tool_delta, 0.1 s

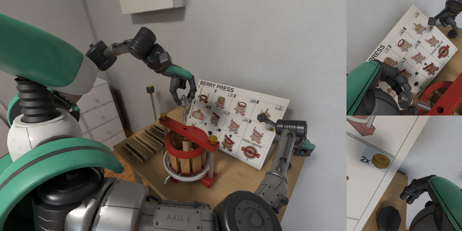R 397 508 427, 0 100 0, 88 0 48, 60, tips 15 9 124, 24 84 125, 7 84 126, -10 41 66, -22 39 59. L 11 256 487, 0 100 1, -89 0 -46, 24, tips 17 -27 124, 23 -66 125, 6 -66 125, -10 -43 56, -22 -42 51. Base. Camera 580, -5 54 84, 100 10 0

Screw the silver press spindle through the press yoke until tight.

R500500500500500500501t500500500i500499500m500499500r500500500l500500500 L518510496500501501485t500481495i499509497m500509497r500500500l501501501 B500500500
